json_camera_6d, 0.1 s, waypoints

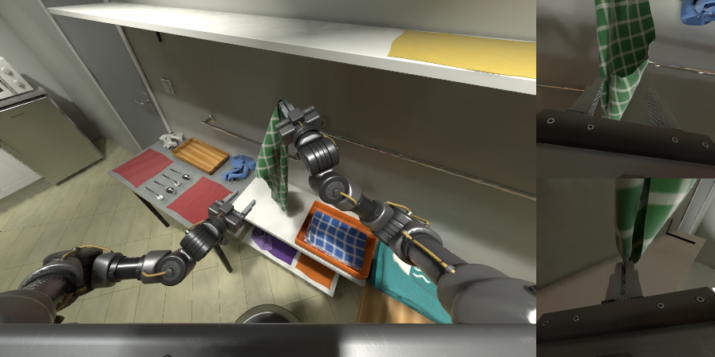R 49 -216 528, -34 -79 51, -89 44 10, 3. L -86 72 638, 49 -50 71, -85 -43 29, 65. Base. Head 0 49. Camera 839, 0 -66 -75
{"right": {"position": [0.049, -0.216, 0.528], "rotation": [0.308, 0.421, 0.853, -0.890, 0.444, 0.103], "gripper": 0.003}, "left": {"position": [-0.086, 0.072, 0.638], "rotation": [-0.158, 0.751, 0.640, -0.854, -0.429, 0.292], "gripper": 0.065}, "base": [0.000, 0.000, 0.000], "head": [0.000, 0.852]}

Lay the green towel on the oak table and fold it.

{"right": {"position": [0.049, -0.216, 0.528], "rotation": [0.308, 0.420, 0.854, -0.890, 0.443, 0.103], "gripper": 0.005}, "left": {"position": [-0.061, 0.052, 0.639], "rotation": [-0.178, 0.752, 0.635, -0.893, -0.394, 0.216], "gripper": 0.070}, "base": [0.000, 0.000, 0.000], "head": [-0.008, 0.857]}
